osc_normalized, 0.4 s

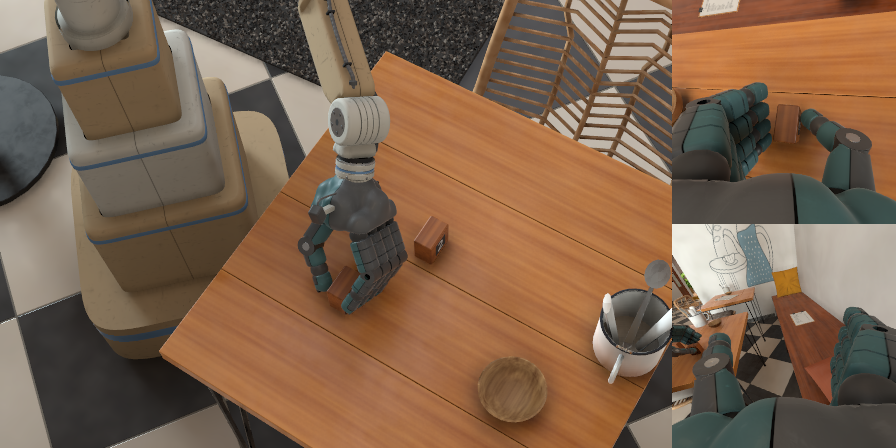R 558 -319 973, 80 58 -11, 56 -81 -19, 156, tips 0 -96 181, 43 93 184, 14 93 184, -14 93 184, -43 93 184. L 529 314 778, 61 -26 -74, -59 -78 -21, 46, tips 0 39 181, 43 -33 184, 14 -33 184, -14 -33 184, -43 -33 184. Camera 1249 286 2307, -48 2 -88, 20 98 -9

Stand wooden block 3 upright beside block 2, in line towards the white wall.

[-0.004, -0.004, 0.001, 0.000, 0.000, 0.000, -1.00, 0.000, 0.000, 0.000, 0.000, 0.000, 0.000, 0.000, 0.000, 0.000, 0.000, 0.000, 0.000, 0.000, 0.000, 0.000, 0.005, -0.011, -0.086, 0.000, 0.000, 0.000, 0.79, 0.000, -0.027, -0.005, 0.000, 0.027, -0.003, 0.000, 0.030, -0.003, 0.000, 0.027, -0.003, 0.000, 0.027, -0.003]
